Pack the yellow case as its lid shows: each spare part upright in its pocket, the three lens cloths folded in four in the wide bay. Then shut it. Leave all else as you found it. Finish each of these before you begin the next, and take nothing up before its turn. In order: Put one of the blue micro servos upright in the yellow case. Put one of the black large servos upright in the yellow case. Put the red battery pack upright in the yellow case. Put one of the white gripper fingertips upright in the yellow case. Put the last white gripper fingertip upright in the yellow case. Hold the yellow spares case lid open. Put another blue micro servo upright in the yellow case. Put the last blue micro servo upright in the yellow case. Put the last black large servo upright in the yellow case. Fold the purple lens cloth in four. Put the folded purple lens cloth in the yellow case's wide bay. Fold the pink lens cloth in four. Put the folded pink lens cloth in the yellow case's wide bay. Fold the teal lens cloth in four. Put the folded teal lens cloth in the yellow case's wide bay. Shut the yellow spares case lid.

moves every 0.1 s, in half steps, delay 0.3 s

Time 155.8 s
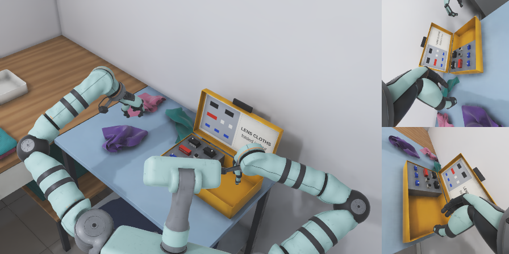C541 R549735464499600500501500600031t513518604i518561605m503561605e618707414 L462722519495597525401499483016t512480604i513441605m506463562e396709457

B502533482
B502540478
B503547474
B503554470
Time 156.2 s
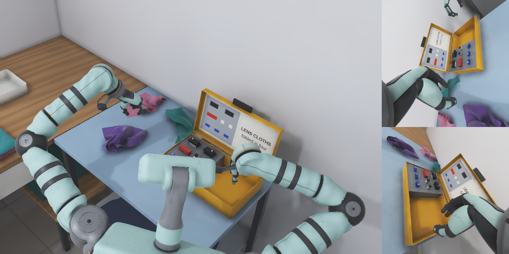C541 R544735465499600500505500600031t513518604i518561605m503561605e610707412 L459722523496597525401499487016t512480604i513441605m506463562e390709464

R497498500 B504559467
B505563465
B505566464
B504568463
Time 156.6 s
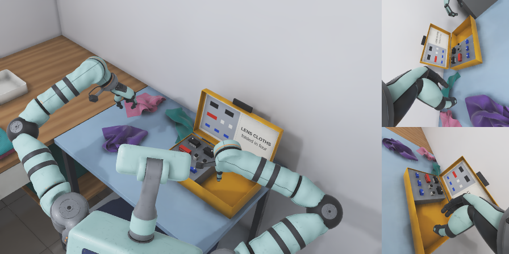C541 R532735467499600501514500599031t513518604i518561605m503561605e593707409 L452722533498597526400499496016t512480604i513441605m506463562e379709481

B505568462
B505568462
B505566463
B505563465
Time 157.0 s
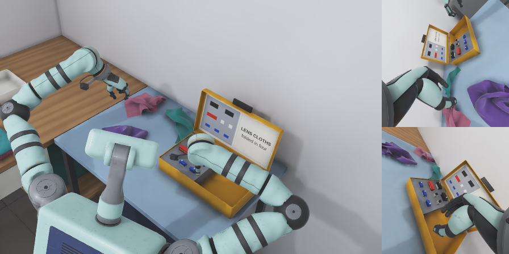C541 R516735473500600500525500597031t513518604i518561605m503561605e570707408 L444722547502597526400500508016t512480604i513441605m506463562e366709504

B504559467
B503554470
B503549473
B503542477
